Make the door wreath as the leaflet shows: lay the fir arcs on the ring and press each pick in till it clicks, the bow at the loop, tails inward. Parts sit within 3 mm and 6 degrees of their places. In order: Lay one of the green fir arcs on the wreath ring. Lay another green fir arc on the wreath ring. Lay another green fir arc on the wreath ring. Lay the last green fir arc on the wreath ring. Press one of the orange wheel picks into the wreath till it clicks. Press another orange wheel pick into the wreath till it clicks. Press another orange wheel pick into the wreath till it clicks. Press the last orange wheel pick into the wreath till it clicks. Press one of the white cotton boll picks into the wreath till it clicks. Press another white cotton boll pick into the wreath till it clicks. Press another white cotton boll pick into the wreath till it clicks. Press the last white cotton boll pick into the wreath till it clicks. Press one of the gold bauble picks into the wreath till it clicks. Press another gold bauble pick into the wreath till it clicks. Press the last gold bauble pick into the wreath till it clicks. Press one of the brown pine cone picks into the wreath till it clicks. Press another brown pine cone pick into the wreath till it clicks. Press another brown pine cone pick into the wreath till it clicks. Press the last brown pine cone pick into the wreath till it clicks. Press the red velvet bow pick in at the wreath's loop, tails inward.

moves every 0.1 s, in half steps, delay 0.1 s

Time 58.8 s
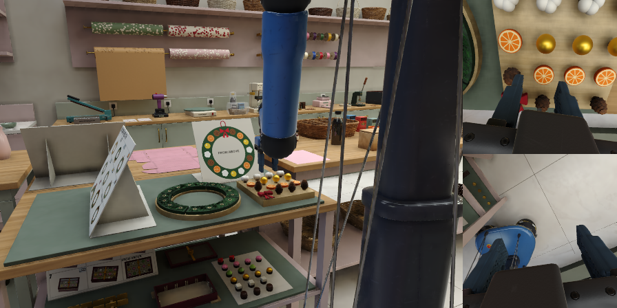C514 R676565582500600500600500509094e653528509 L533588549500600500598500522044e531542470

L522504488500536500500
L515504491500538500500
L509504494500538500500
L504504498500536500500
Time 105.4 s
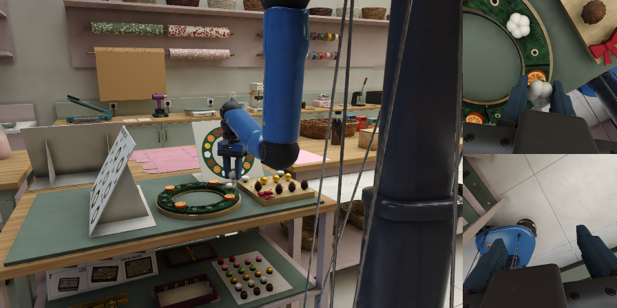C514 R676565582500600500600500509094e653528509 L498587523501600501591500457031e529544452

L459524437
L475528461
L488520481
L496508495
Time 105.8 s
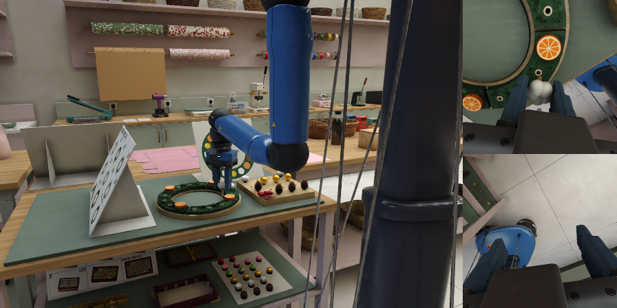C514 R676565582500600500600500509094e653528509 L490591510501600501591500458031e534544445

hold
L500500500
L500502500
L498514496498502499500
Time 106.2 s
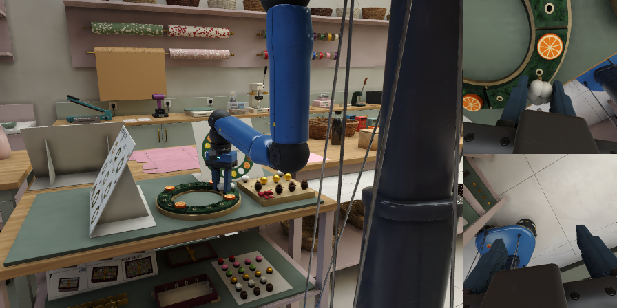C514 R676565582500600500600500509094e653528509 L490592510500600500591500458031e534544444

L497526493
L498532496
L500536500
L500536500
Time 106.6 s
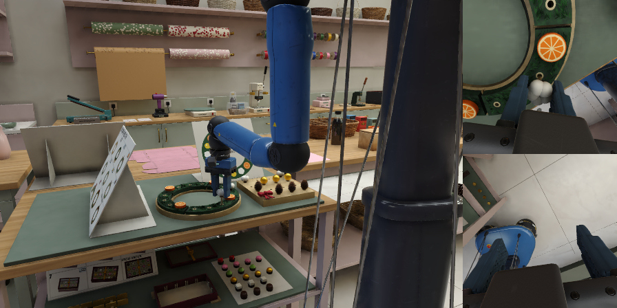C514 R676565582500600500600500509094e653528509 L490599510501600500590499457031e534544444

L500534500
L500528500
L500522500
L501520498
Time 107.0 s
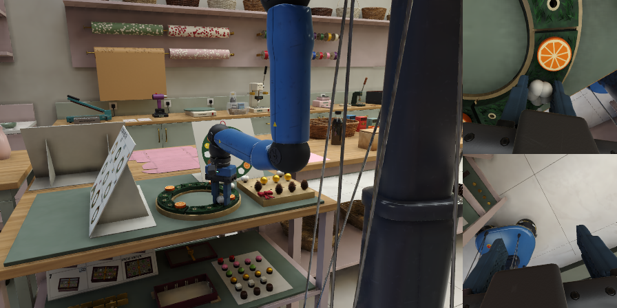C514 R676565582500600500600500509094e653528509 L490604510500600500590500457032e534544444

L501518498
L501502498498500499500
L501488498
L501484498
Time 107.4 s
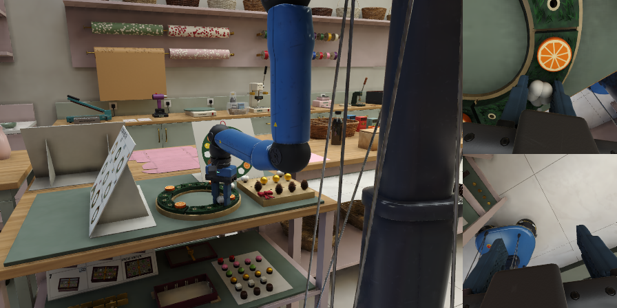C514 R676565582500600500600500509094e653528509 L490604510500600500590500457031e534544444

hold
hold
hold
hold
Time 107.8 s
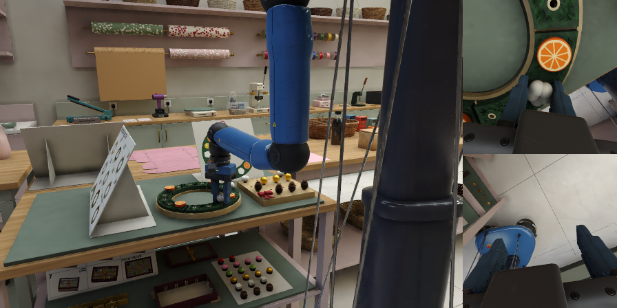C514 R676565582500600500600500509094e653528509 L490602510501600499590499457031e534544444

hold
L500504500
L500510500502500501510
L501508498
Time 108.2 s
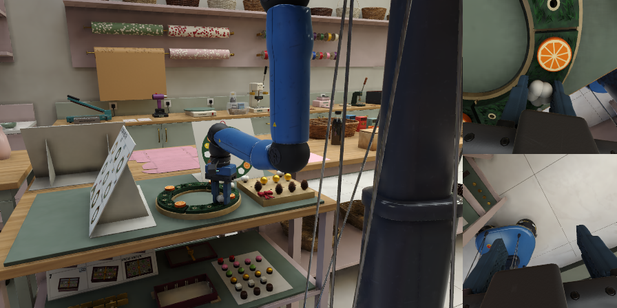C514 R676565582500600500600500509094e653528509 L490603510500600500590499457031e534544444

hold
hold
hold
L500500500
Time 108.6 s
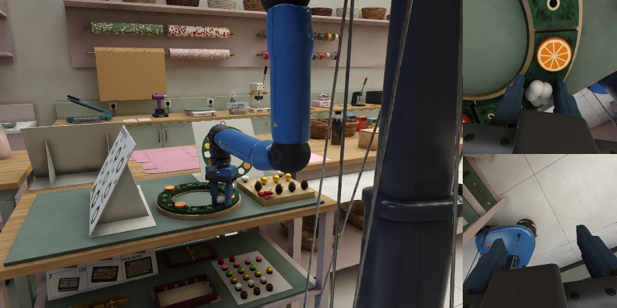C514 R676565582500600500600500509094e653528509 L490604510500600500590500457041e534544444

L500498500
L500486500
L500474500
L500464500
L501458506
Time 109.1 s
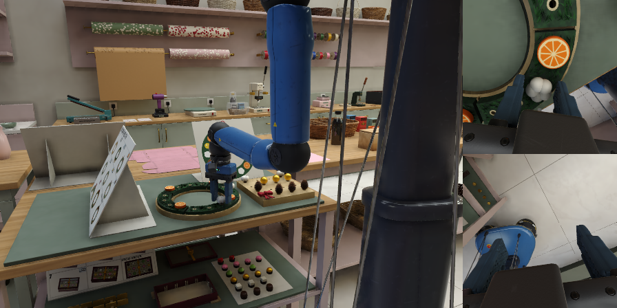C514 R676565582500600500600500509094e653528509 L490601510500600500590500457041e534544444

L512462533500490500500
L526472565500480500500
L534490589500476500500
L537506600500474500500
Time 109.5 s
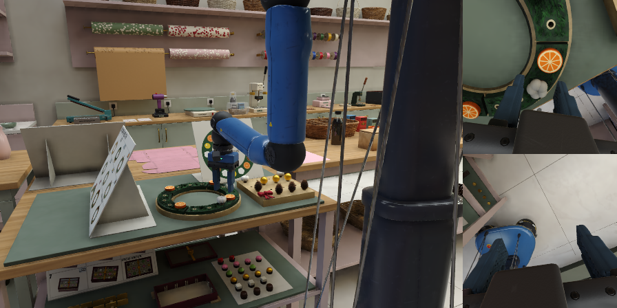C514 R676565582500600500600500509094e653528509 L492593517500600500593500464041e531544448

L537510603500474500500
L539508604500474500500
L539502604501474498500
L539496604501472498500
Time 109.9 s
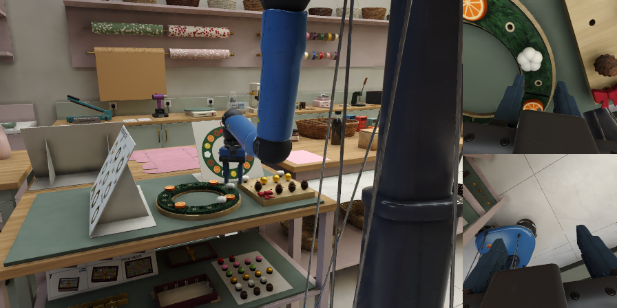C514 R676565582500600500600500509094e653528509 L501595539499600499599500483041e526543464

L537494603501472498500
L536496598502474501500
L529508574502482501500
L518518547501488498500
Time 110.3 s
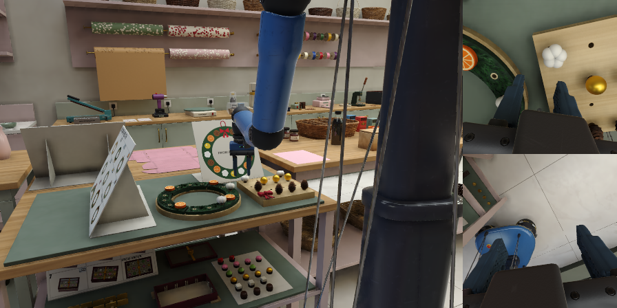C514 R676565582500600500600500509094e653528509 L509594562500600499600500503041e524538484

L508514521
hold
hold
hold
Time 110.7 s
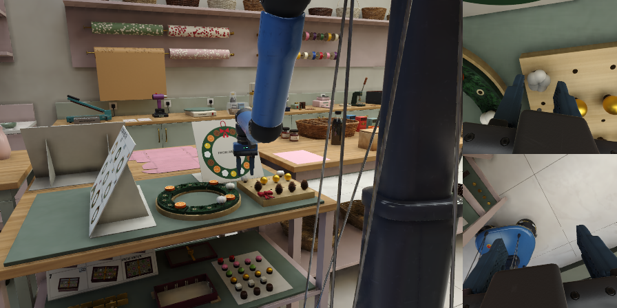C514 R676565582500600500600500509094e653528509 L512597568500600499600500509041e524535490

L498522499502500501500
L498540499
L498536499
L497520501
